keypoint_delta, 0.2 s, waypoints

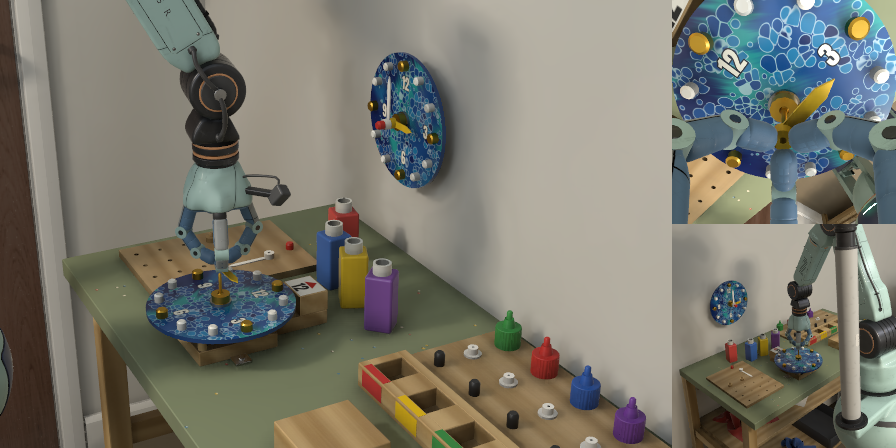R -150 663 1353, 1 100 0, -78 1 -62, 10, tips 0 -14 132, 11 6 132, -11 6 132. Base. Camera 779, 0 41 91, 100 -1 0

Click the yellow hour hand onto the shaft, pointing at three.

R499500500493501494509501507t500511493i488492490m513492489 B500500500
